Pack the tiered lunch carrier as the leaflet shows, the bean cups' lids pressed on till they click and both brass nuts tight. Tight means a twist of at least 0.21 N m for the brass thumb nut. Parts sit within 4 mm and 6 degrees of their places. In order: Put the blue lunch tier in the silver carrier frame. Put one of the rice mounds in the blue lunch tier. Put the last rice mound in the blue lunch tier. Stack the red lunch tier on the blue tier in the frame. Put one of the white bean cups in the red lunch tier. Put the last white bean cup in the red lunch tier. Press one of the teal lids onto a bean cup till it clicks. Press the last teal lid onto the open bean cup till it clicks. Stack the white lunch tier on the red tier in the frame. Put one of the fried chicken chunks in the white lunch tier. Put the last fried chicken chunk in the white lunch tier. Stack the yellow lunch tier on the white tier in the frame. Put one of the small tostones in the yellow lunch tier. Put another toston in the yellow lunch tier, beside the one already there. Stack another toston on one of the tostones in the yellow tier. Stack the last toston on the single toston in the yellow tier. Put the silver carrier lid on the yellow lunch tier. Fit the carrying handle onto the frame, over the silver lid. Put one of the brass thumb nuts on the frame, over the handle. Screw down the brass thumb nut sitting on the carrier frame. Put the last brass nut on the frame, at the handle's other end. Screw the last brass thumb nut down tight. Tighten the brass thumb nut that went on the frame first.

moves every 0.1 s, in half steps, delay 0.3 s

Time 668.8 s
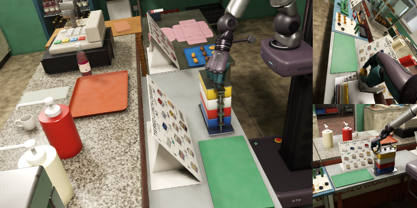C534 R548653498500600500449500414011t510528623i516562625m507545562r490543556l478542551e608545570

R501498504501530501500
R501498504501526501500t513527490
R503498503500520500500
R501498504500516500500
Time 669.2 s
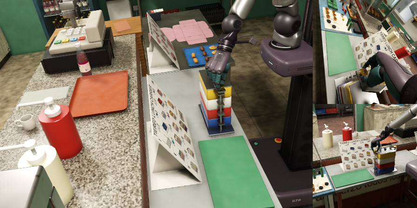C534 R547653498500600500435500424010t509529623i517562625m507545562r490543556l478542551e613544565

R501498504500512500500t515527490i503476490
R503498503500498500500
hold
hold
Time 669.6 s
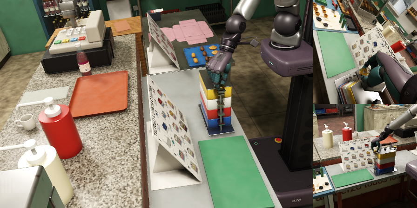C534 R547653498500600500426500433010t509529623i517562625m507545562r490543556l478542551e617543561

Rt515527490
hold
R503500503500498500500t510519495i501484495
R505500503500492500500t502505499i500496499
